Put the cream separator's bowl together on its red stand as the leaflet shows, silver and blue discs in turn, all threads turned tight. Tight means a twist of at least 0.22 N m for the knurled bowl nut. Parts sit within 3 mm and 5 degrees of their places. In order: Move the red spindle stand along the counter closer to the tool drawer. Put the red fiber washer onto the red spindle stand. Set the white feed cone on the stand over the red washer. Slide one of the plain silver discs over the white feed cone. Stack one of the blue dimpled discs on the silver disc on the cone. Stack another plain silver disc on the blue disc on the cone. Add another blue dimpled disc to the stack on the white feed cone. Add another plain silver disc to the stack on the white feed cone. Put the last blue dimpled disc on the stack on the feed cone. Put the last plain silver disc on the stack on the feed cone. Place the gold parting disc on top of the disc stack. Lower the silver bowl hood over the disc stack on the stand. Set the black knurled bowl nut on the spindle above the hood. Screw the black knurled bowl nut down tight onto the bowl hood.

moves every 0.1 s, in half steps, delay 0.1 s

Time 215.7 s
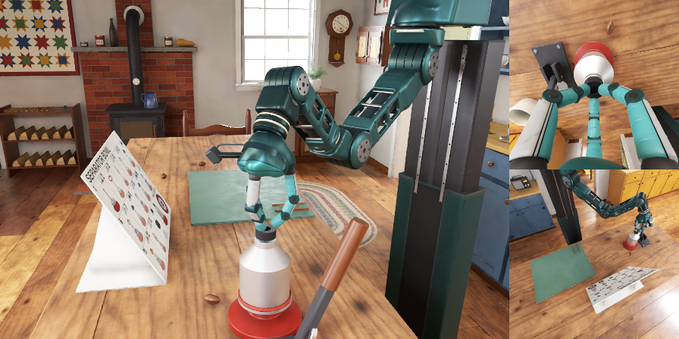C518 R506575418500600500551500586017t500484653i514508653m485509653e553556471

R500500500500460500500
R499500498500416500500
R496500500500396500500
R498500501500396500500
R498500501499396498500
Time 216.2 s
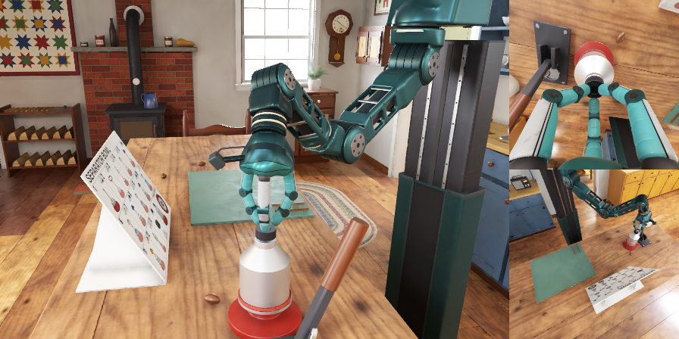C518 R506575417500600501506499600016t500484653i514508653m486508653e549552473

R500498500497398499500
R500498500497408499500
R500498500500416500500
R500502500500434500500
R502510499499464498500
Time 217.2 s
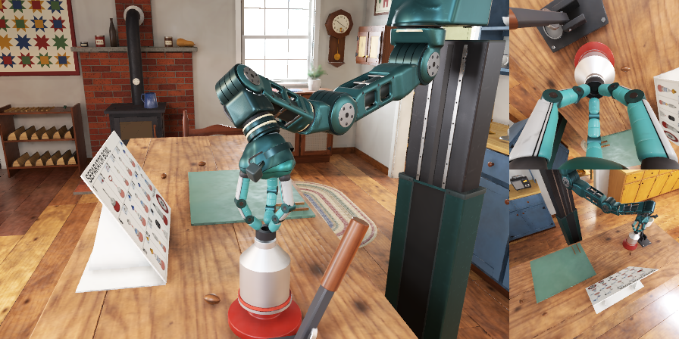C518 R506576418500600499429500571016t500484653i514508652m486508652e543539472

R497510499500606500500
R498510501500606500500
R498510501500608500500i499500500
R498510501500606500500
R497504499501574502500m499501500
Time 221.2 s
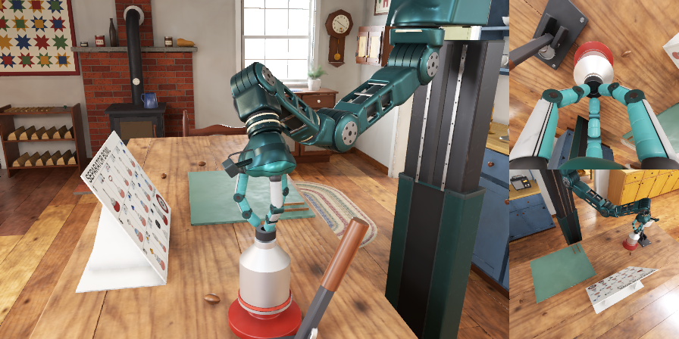C518 R506576418500600501467499594017t500483653i515508653m486508653e545545473

R500500500500424500500
R502506499500450500500
R500514500500484500500
R500514500500528500500
R498510501500564500500
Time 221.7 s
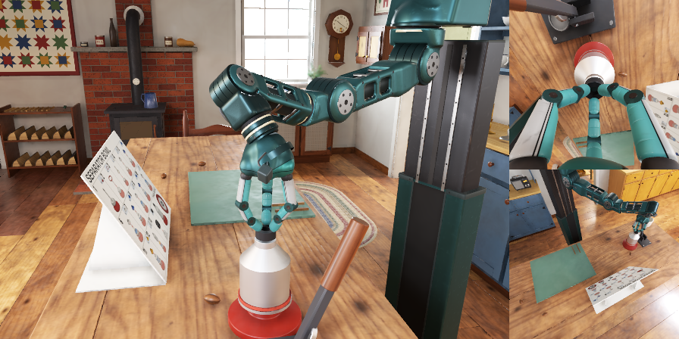C518 R506576418500600500417500556016t500484653i514508653m486508653e541529470

R498510501500586500500
R498510501500598500500
R500510500500604500500
R500510500500606500500i501501500
R500510500500608500500
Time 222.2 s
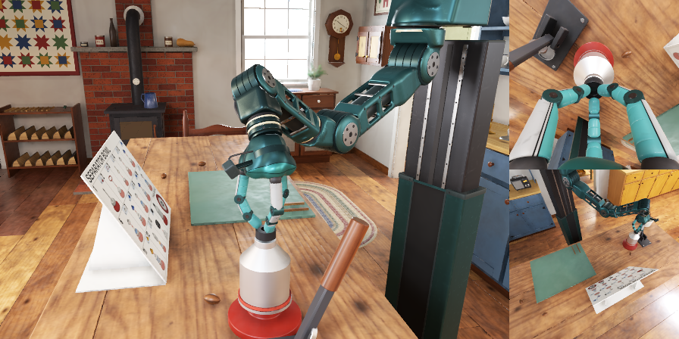C518 R506576418499600500467500594015t500484652i513508652m486508652e547549473

R499510498500608500500m499501500
R499506498500588500500t500499500
R497498499500548500500
R498492501500498500500
R498492501500446500500
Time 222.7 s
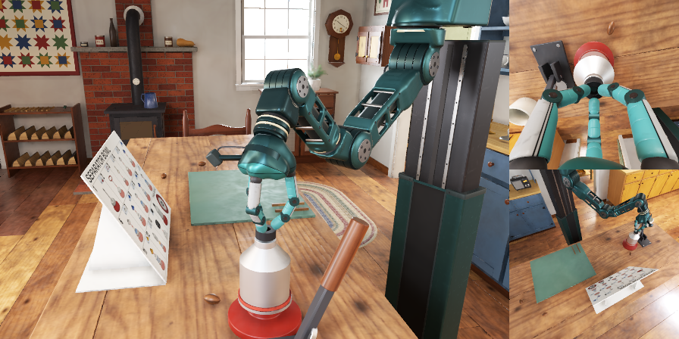C518 R506576418500600500550500587016t500484652i514508652m486508652e553556472

R501496502500410500500
R500498500500398500500
R498500501498396501500
R497500499497396499500
R499500498499400498500
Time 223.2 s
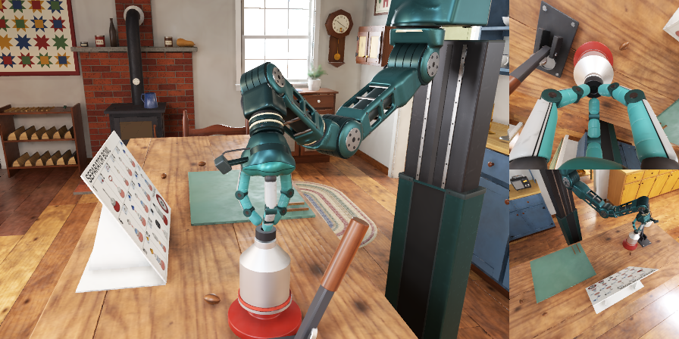C518 R506576418499600501479499598017t500483652i514508652m486508652e547549473

R499498498499412498500
R500498500500422500500
R501506502500446500500
R502514499500476500500
R500514500500518500500
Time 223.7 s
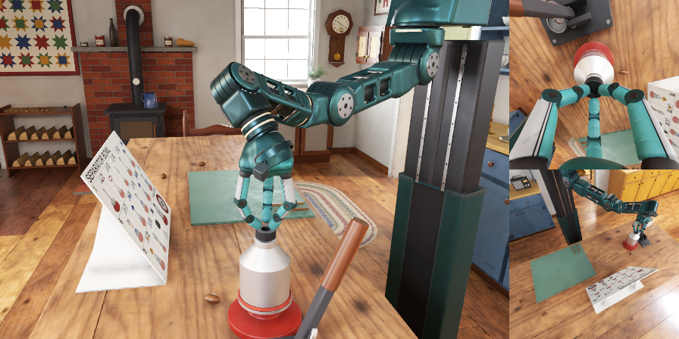C518 R506576418500600500420500560017t500483652i514508652m486508652e541530470

R500510500500556500500
R498510501500582500500
R497510499500596500500t500500501m500500501
R499510498500604500500
R500510500500606500500
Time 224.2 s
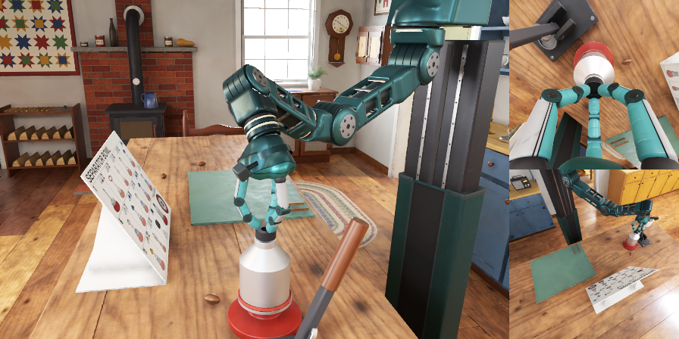C518 R506577418500600500447500585016t500484652i514508652m486508652e545545473

R500510500500606500500
R499510498500608500500
R499508498500596500500
R499500498500558500500
R497494499t500499500
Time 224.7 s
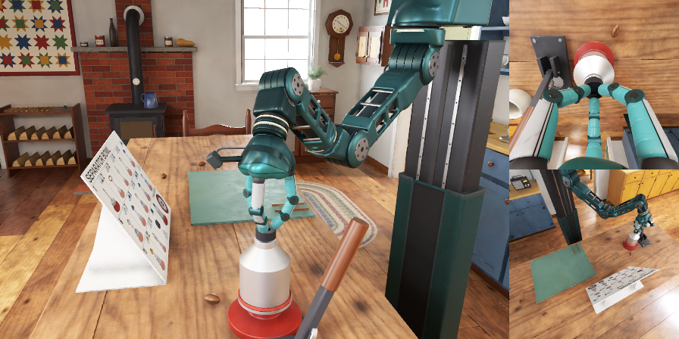C518 R506577418500600500543500590015t500485652i514508652m487508652e553556472

R498492501
hold
hold
hold
hold
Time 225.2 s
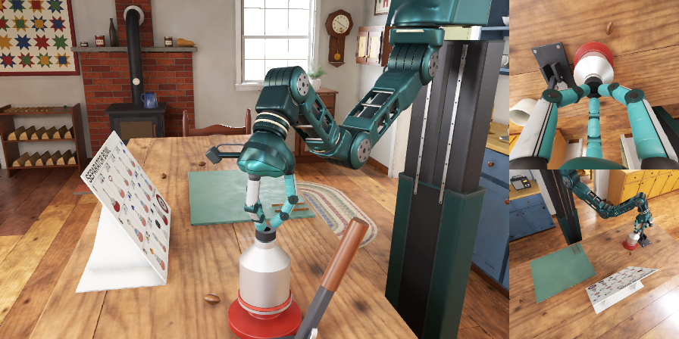C518 R506576418500600500551500586016t500484653i514508652m486508653e553556471

R499502498500458500500
R497502499500416500500
R496498502500398500500
R498498501500396500500
R500498500499396498500
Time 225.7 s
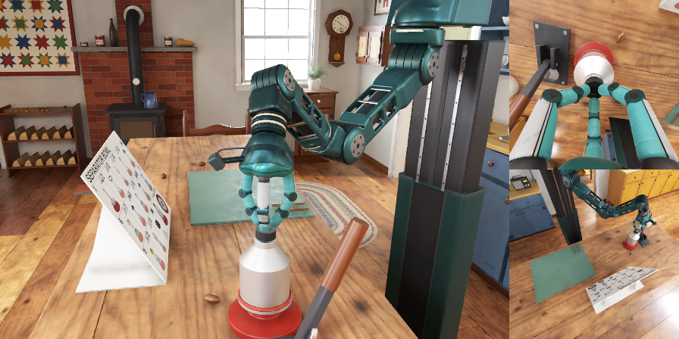C518 R506576418500600501506499600016t500484653i514508652m486508653e549552473

R500500500499398498500
R500498500497408499500
R499500498499416498500
R500502500500432500500
R500510500500464500500
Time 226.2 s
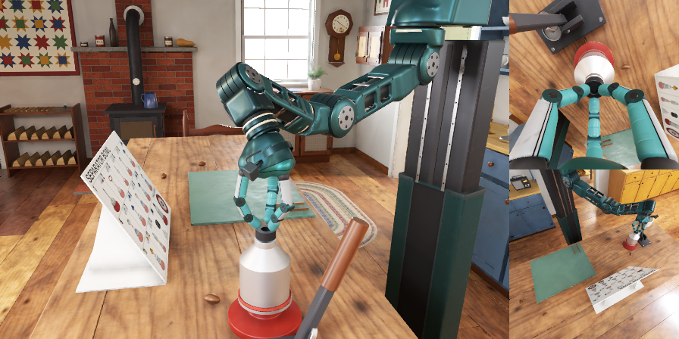C518 R506576418500600500427500569016t500484653i514508652m486508653e542535471

R500516500500502500500
R500510500500542500500
R500510500500572500500
R500510500500590500500m499501500
R500510500500602500500
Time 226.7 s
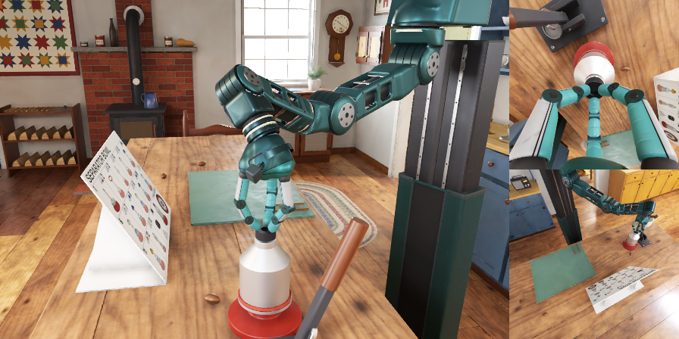C518 R506577418500600500435500576015t500484652i514508652m487508652e543539471

R500510500500606500500
R500510500500608500500m498501501
R500510500500608500500
R499508498500604500500t500499501
R499502498500572500500i500500501
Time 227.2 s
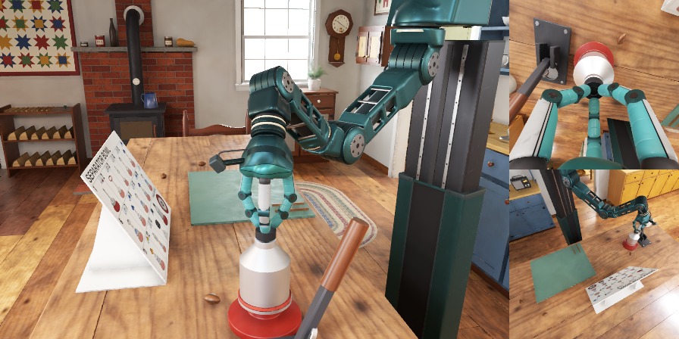C518 R506577418500600500521500598015t500484652i514508652m486508652e551554473

R499494498m498501501
R500492500500476500500
R500494500500428500500m501500500
R499498503500402500500
R498498501500396500500
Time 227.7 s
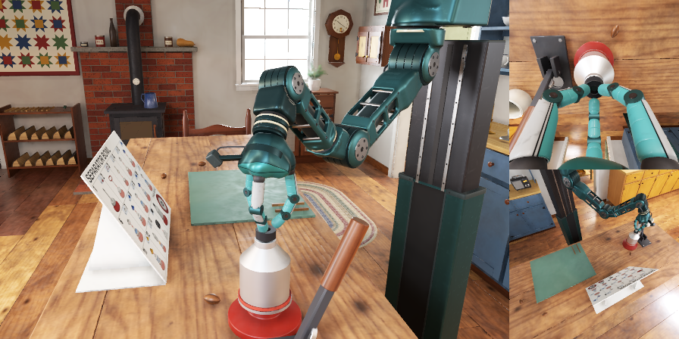C518 R506576417500600501537499593017t500484653i514508653m485509653e551554472

R498500501499396498500
R499500498499396498500
R499500498497404499500
R499498498497414499500
R498500501500428500500
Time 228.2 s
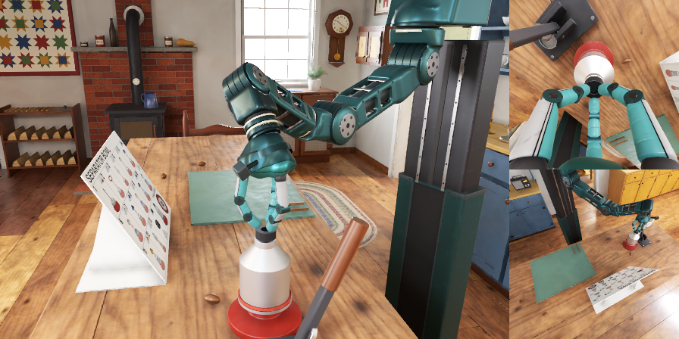C518 R506576418500600500440500580016t500484653i514508653m486508653e543540472

R501508502500458500500
R502516499500492500500
R500514500500536500500
R500510500500568500500
R498510501500588500500i501500500
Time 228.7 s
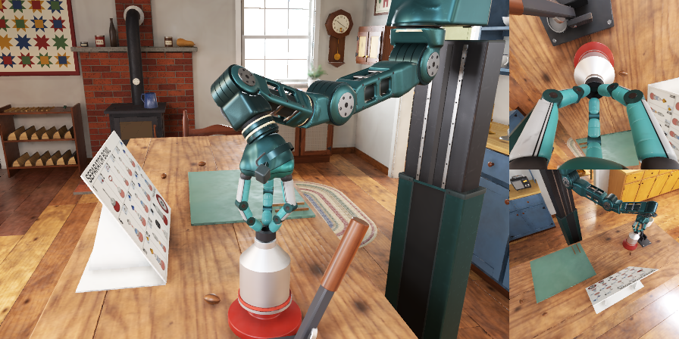C518 R506577418500600500423500564015t500484653i514508653m486508653e542533470

R497510499502600499500
R500510500502606499500t500501499
R500510500500608500500m499501500
R500510500498606501500i502501500
R500510500498606501500t500503499
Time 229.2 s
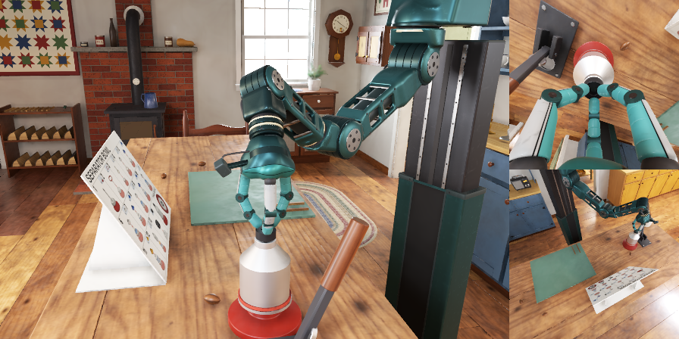C518 R506577418500600501489499599016t500482653i513508652m487508652e548552473

R499502498500580500500
R499494498500540500500i502501501m498501501
R498490501m499501501
Rt500503499i500500501
Rt500500499m501500500
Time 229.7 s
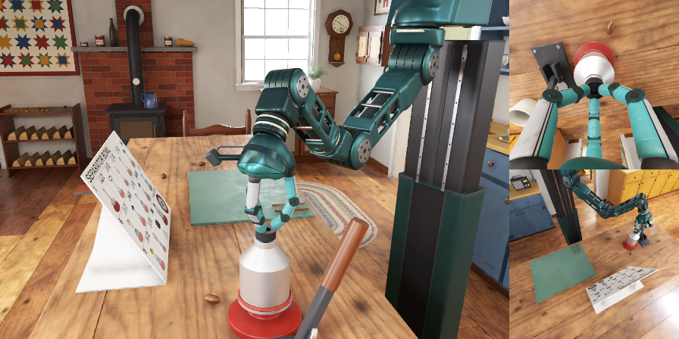C518 R506576417500600500551500586016t500484652i515509652m485509652e553556471

Rt500499500
hold
hold
hold
R499502498
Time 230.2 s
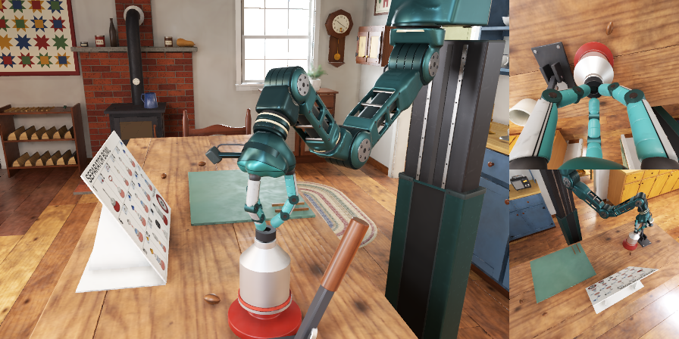C518 R506576418500600500551500586016t500484652i515508653m486508652e553556471

hold
hold
R502498499500494500500
R500500500500458500500
R500500500500420500500
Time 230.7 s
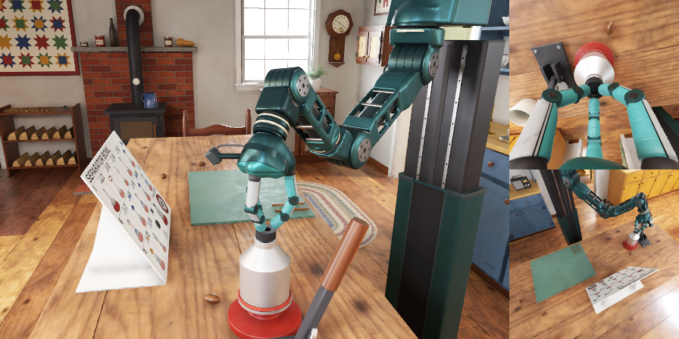C518 R506576417500600500550500587016t500484652i515508653m486508652e553556471

R498500501500400500500
R498498501500396500500
R498500501499396498500
R500500500499398498500
R500500500499408498500
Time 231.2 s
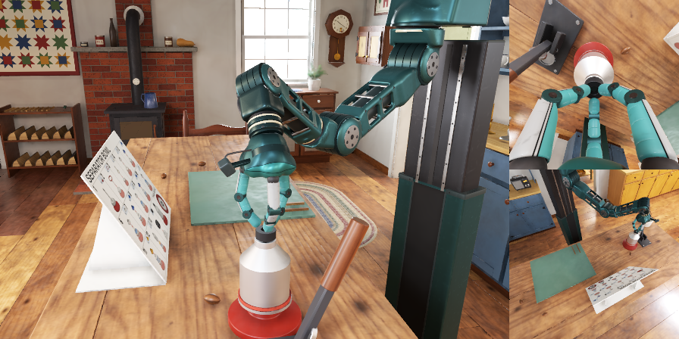C518 R506576417500600501469499595016t500484652i515508653m486508652e546547473

R500498500497418499500
R500500500498434501500
R500510500500462500500
R500516500500496500500
R500512500500538500500
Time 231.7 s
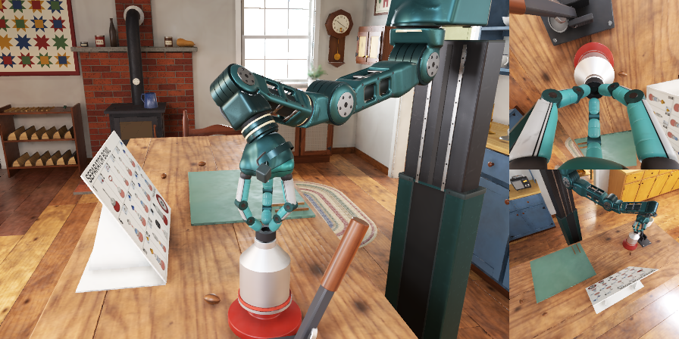C518 R506577417500600500417500556016t500484652i515508653m486508652e541530470

R500512500502568499500
R500510500502586499500
R500510500501598497500
R500510500499606498500t500499501
R503510501500608500500
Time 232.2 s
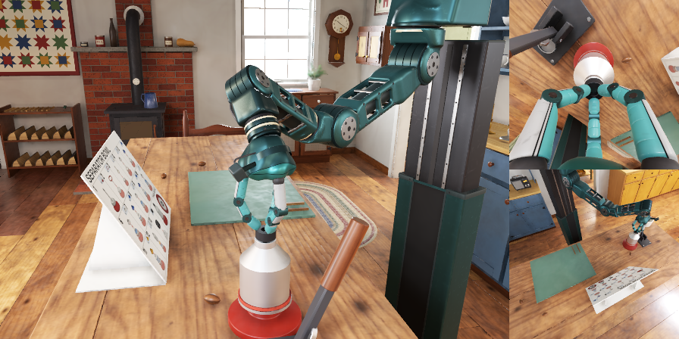C518 R506577417499600500453500588015t500484652i514508652m486508652e545546473

R503510501500608500500m500500501
R502510499500606500500
R499506498500580500500
R499496498500540500500
R499494498500486500500m499501501
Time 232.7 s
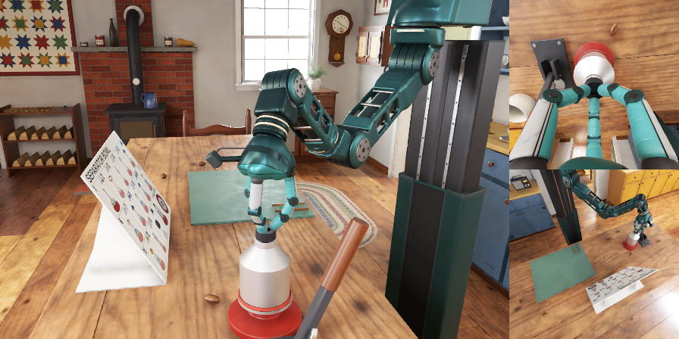C518 R506577417500600500547500588015t500484652i514508652m487508652e553556472

R500494500500436500500m499501500
R499498503500406500500
R499498503498398501500
R498498501498396501500
R499498498499396498500
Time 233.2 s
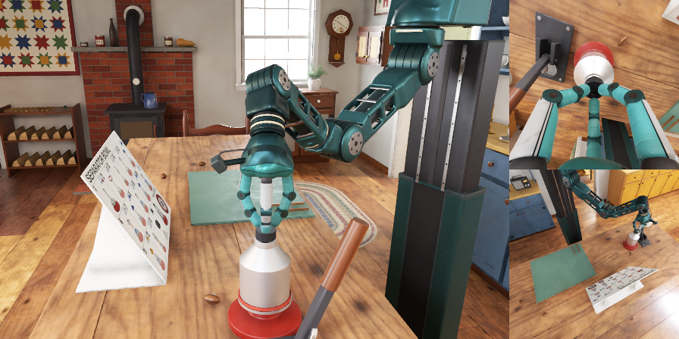C518 R506576417500600501504499600016t500483653i514508653m486508653e548551473

R499500498499404498500
R499500498499416498500
R500500500500424500500
R500504500500450500500
R500514500
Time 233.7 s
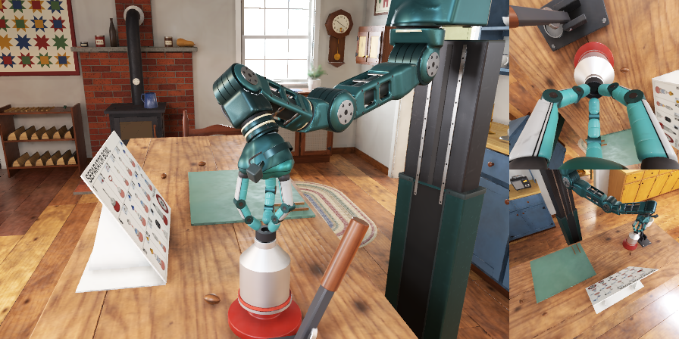C518 R506576417500600500423500563017t500483653i514508653m485508653e542532470

R500514500500522500500
R500512500500558500500
R500512500500580500500
R500512500500594500500
R502510499499602498500
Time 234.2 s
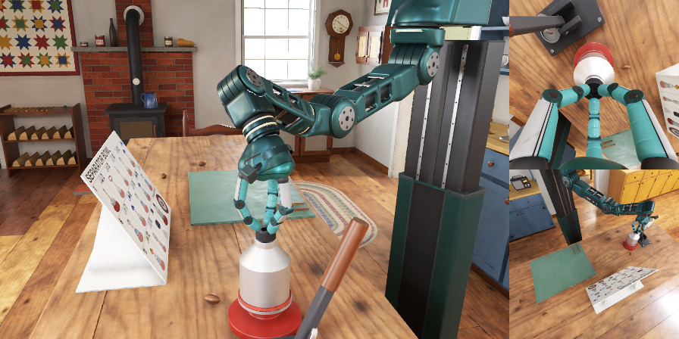C518 R506577417499600500434500575016t500483653i514508652m486508652e543540472

R502510499499606498500
R502510499500608500500m500500501
R502510499500608500500
R502508499500596500500t500501499i502501501
R501500497500556500500
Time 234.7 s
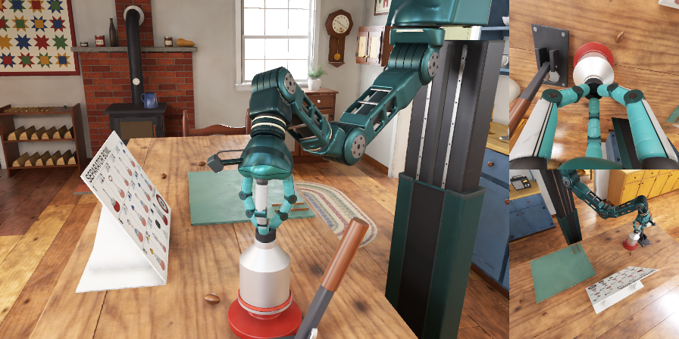C518 R506577418500600500528500596015t500483653i513508652m487508652e551555473

R501494497500520500500t500502499i502501501m498501501
R500494500
R501496502498502501500m499500500
R501498502i500500499
Rt500499500
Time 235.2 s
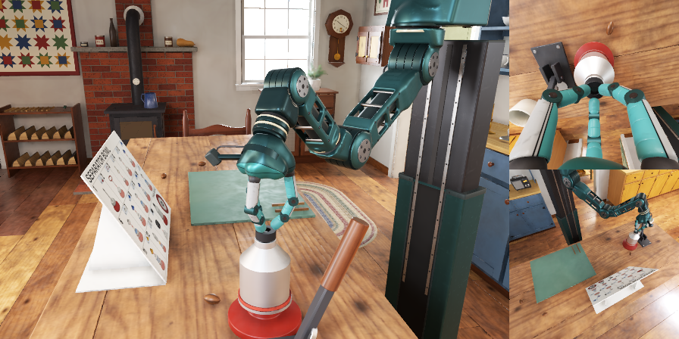C518 R506576417500600500551500586016t500484652i515508653m485508653e553556471

Ri499500500
R499500498500498500500
R500500500500470500500
R500500500500430500500
R499500503500404500500
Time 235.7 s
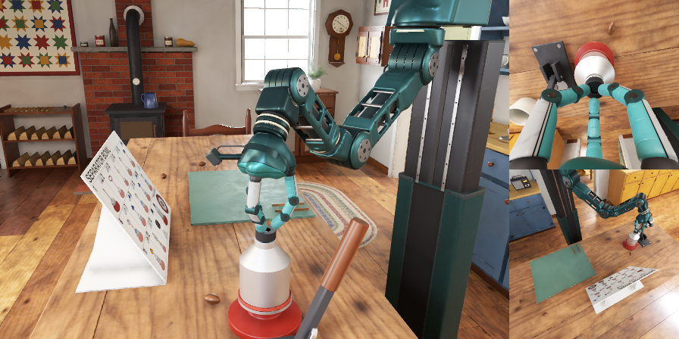C518 R506576417500600500549500587016t500483652i514508653m486508653e553556472

R498498501500396500500
R498500501499396498500
R499500498499396498500
R499500498499404498500
R499498498498416501500
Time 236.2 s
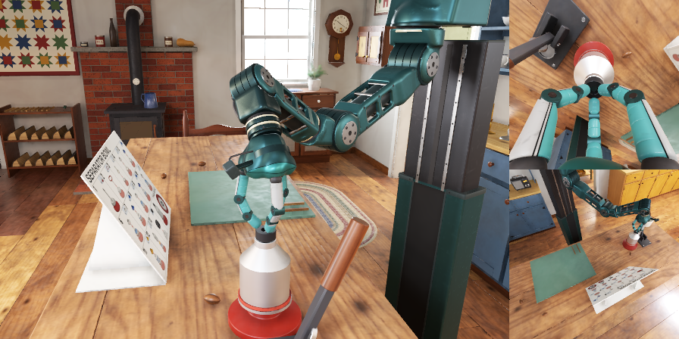C518 R506576418500600501456499590016t500483652i514508653m486508653e545544472

R500498500498428501500
R500506500500454500500
R500514500500484500500
R500514500500526500500
R500512500500560500500
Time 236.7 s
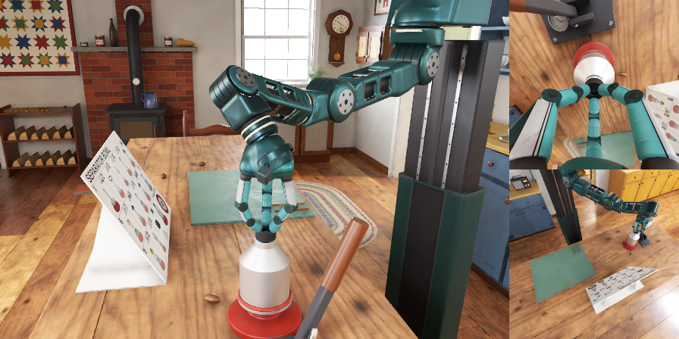C518 R506577417500600500417500556016t500483652i514508653m486508652e541529470

R500512500502582499500
R500512500501596497500
R500510500499604498500
R502510499500606500500i501501500
R502510499500606500500t500500501
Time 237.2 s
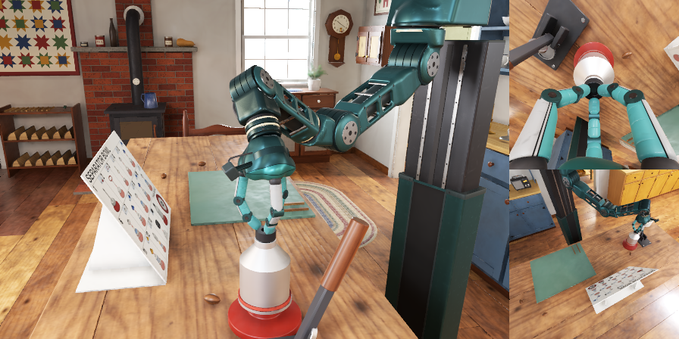C518 R506577418500600500474500597015t500483652i513508652m486508652e546548473

R502510499500608500500
R502506499500592500500t500500501
R500498500500554500500i501501501
R498494501500504500500
R498494501500450500500i500500501
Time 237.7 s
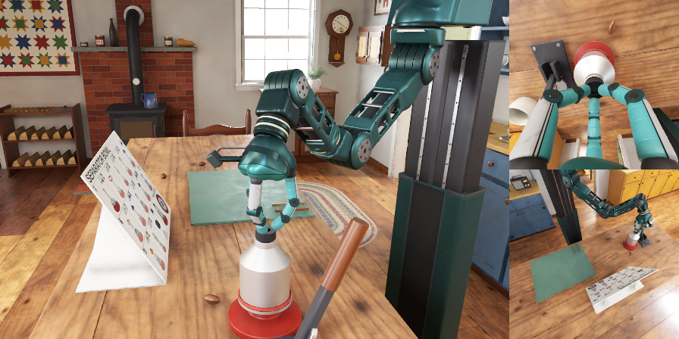C518 R507577417500600500548500588015t500485652i514508652m486508652e553556472

R498496501500412500500i499500500
R498498501498398501500
R500498500498396501500
R499500498500396500500
R497500499500400500500
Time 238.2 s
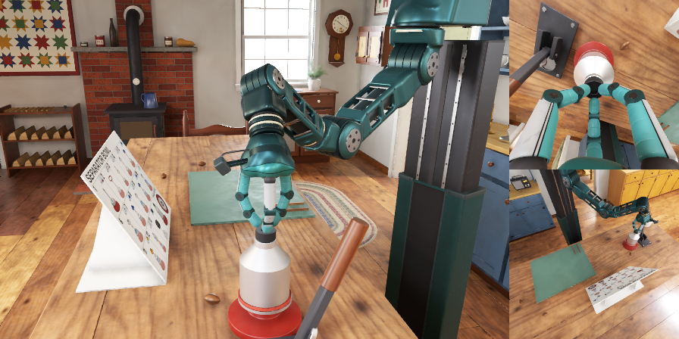C518 R506576418500600500491500600016t500484653i515508653m486508653e547549473

R498500501499412498500
R500498500499422498500
R500502500499442498500
R502512499498470501500
R500516500500510500500
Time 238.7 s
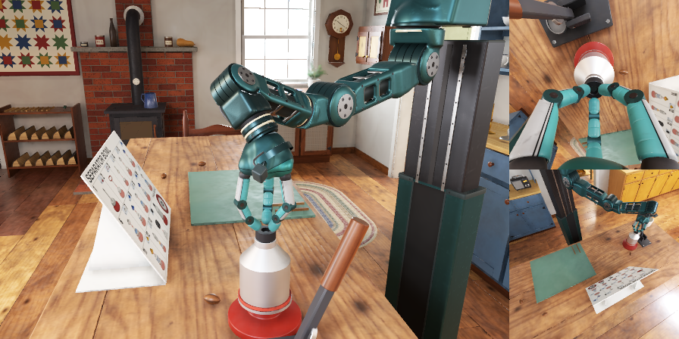C518 R506576417500600500419500559016t500484653i515508653m486508653e541530470

R500512500500548500500
R498512501502574499500t500499500
R500512500502590499500
R500512500502602499500
R500512500500606500500
